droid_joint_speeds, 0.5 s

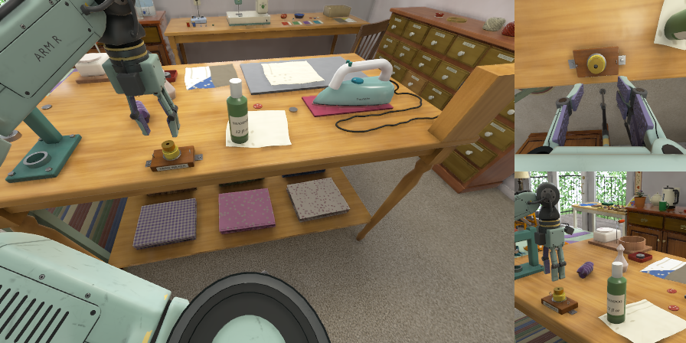R joints -75 110 66 95 -114 -110 151, 650 183 137, 0 0 -100, 0 -100 0, 56. Torso joints 590. Base. Camera 235 -8 414, 67 -7 -74, -10 -100 0

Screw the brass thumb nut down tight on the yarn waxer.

[-0.04, 0.02, -0.07, 0.05, -0.06, -0.03, -0.04, 0.53, 0.001, 0.000, 0.000, 0.000]
